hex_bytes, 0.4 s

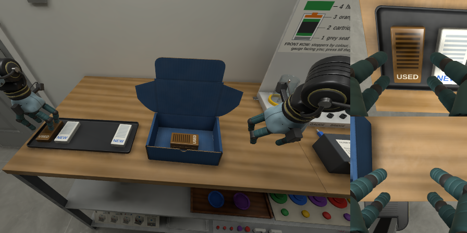R 251 357 293, 2 95 31, 100 0 -7, 53, tips 18 -35 131, 19 35 131, -19 34 131, -19 -34 131. L -489 452 425, 0 100 0, 100 0 -4, 53, tips 18 34 130, 19 -34 131, -19 -34 131, -19 34 131. Base. Camera 1349, 0 70 72, 100 0 0

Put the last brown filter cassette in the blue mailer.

8008008008008008008468008008008008008008008008008008008007F98049278017F680786A800800800800800800800800800800800800800800800
